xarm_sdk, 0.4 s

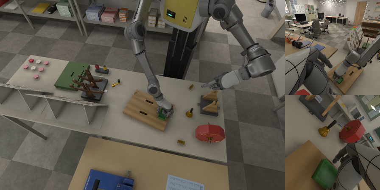R 575 243 43, 24 6 -97, -18 98 1, 51, tips 11 5 134, 16 96 135, 7 47 80, -11 43 71. L 431 393 373, -16 -55 -82, -96 28 0, 54, tips 11 -3 134, 16 -97 135, 6 -47 80, -10 -43 72. Camera 1058 411 1039, -44 -32 -84, -60 80 0
right.set_servo_cartesian([575.0, 242.9, 42.9, 179.2, 14.3, -169.8])
right.set_gripper_position(416)
right.move_thumb(11.1, 4.8, 134.0)
right.move_index(16.2, 96.5, 135.4)
right.move_middle(6.9, 47.0, 80.3)
right.move_ring(-10.6, 43.5, 70.9)
left.set_servo_cartesian([431.3, 393.3, 373.1, -179.8, -34.8, -106.4])
left.set_gripper_position(439)
left.move_thumb(10.7, -2.5, 134.2)
left.move_index(16.4, -97.2, 135.4)
left.move_middle(6.3, -47.4, 80.3)
left.move_ring(-10.3, -43.1, 71.9)

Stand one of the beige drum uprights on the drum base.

right.set_servo_cartesian([572.7, 240.8, 52.5, 179.0, 14.2, -169.9])
right.set_gripper_position(415)
right.move_thumb(10.6, 5.2, 134.0)
right.move_index(16.3, 96.9, 135.4)
right.move_middle(6.9, 47.2, 79.8)
right.move_ring(-10.7, 43.5, 71.0)
left.set_servo_cartesian([380.4, 466.9, 297.0, -180.2, -33.3, -87.5])
left.set_gripper_position(261)
left.move_thumb(13.5, -17.6, 134.2)
left.move_index(16.4, -79.5, 135.5)
left.move_middle(6.3, -47.4, 80.2)
left.move_ring(-10.9, -43.0, 72.2)
